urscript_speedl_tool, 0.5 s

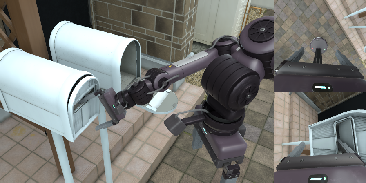R -174 705 745, -88 47 0, -46 -85 26, 110. L 140 465 341, 0 100 0, -22 0 98, 110. Camera 1835, 0 63 78, 100 0 0

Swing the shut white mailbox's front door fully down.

speedl(in_tool([0.023, -0.052, -0.053, -0.51, 0.00, -0.24]), a=5) # right
rq_move(0) # right
speedl(in_tool([0.001, 0.001, 0.000, 0.00, 0.00, 0.00]), a=5) # left
rq_move(0) # left
